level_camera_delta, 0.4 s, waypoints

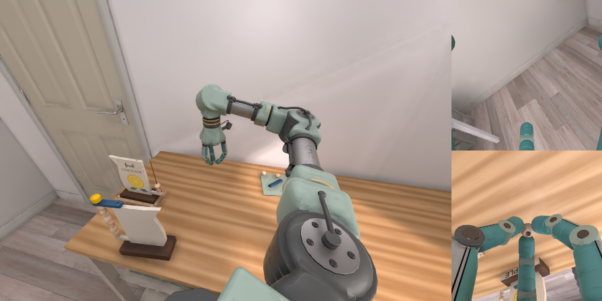R -45 396 540, 1 100 0, 32 0 -95, 11, tips 0 -12 147, 12 7 147, -13 7 147. L -567 140 -294, -83 25 50, 51 -4 86, 142, tips 0 82 147, 71 -41 147, -71 -41 147. Base. Head -56 33. Camera 1373, 0 54 84, 100 0 0

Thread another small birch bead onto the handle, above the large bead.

R386459484500489500489t500503499i497498499m503498499 L500499500500500500500 B500500500
